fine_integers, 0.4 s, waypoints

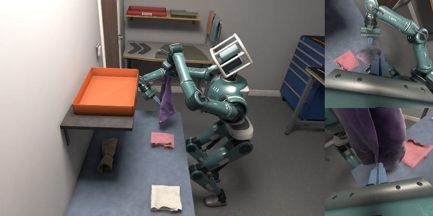R 465 -11 146, -70 42 -58, 51 86 0, 2. L 427 37 401, 11 -45 -89, -70 -67 25, 3. Base. Camera 528 1342 1028, -5 -83 -56, -100 2 6
46465,-1119,14634,-5867,-21233,-3034,192,42747,3699,40086,25358,-10058,3845,311,0,0,0

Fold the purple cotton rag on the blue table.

46471,-1139,14628,-5867,-21223,-3036,29,42746,3695,40092,25354,-10060,3853,598,15,14,0
